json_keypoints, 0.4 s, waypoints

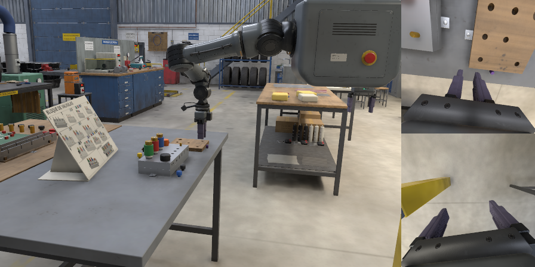R 518 -289 205, 0 0 -100, 0 100 0, 94. L 379 492 83, 0 0 -100, 97 -23 0, 26. Base. Camera -1269 420 485, 97 5 -23, 5 -100 2
{"right": {"points": [518.3, -288.8, 325.3, 518.3, -346.0, 205.3, 518.4, -232.0, 205.2]}, "left": {"points": [378.7, 492.0, 203.0, 401.1, 486.3, 83.0, 356.5, 497.0, 83.0]}, "base": [0.0, 0.0, 0.000]}

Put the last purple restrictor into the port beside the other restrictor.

{"right": {"points": [518.1, -289.3, 325.3, 518.1, -346.3, 205.3, 518.2, -232.3, 205.3]}, "left": {"points": [451.5, 457.5, 177.1, 474.1, 453.6, 57.1, 429.0, 461.7, 57.1]}, "base": [-0.1, 0.0, 0.000]}
